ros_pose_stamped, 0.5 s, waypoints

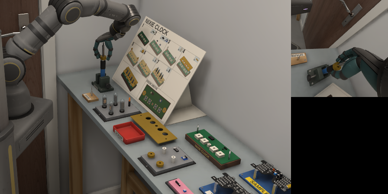R 463 -184 937, 0 0 -100, 23 97 0, 30, tips 12 18 104, 20 61 105, 6 60 105. Camera -1169 -741 1659, 87 20 -46, 25 -97 6
pose: {position: {x: 0.4631, y: -0.1843, z: 0.9368}, orientation: {x: 0.114, y: 0.994, z: 0.000, w: 0.001}}
gripper: {position: 0.0295}
thumb: {thumb_x: 0.0122, thumb_y: 0.0183, thumb_z: 0.1040}
index: {index_x: 0.0195, index_y: 0.0607, index_z: 0.1053}
middle: {middle_x: 0.0056, middle_y: 0.0602, middle_z: 0.1054}

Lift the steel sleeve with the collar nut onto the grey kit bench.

pose: {position: {x: 0.4655, y: -0.1827, z: 0.9540}, orientation: {x: 0.114, y: 0.993, z: 0.000, w: 0.001}}
thumb: {thumb_x: 0.0119, thumb_y: 0.0182, thumb_z: 0.1040}
index: {index_x: 0.0196, index_y: 0.0597, index_z: 0.1053}
middle: {middle_x: 0.0056, middle_y: 0.0600, middle_z: 0.1054}
